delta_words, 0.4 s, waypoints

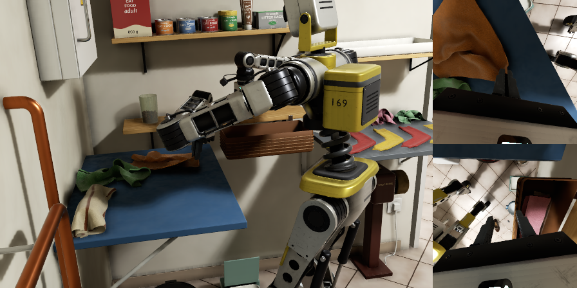R 95 426 1637, 0 100 0, -40 0 92, 48. L -98 521 1457, -16 98 13, 74 21 -64, 3. Base. Camera 588, -2 31 95, 100 5 0

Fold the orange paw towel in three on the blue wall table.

R away 1 L right 15 away 30 cw 4 open 2 B500500539
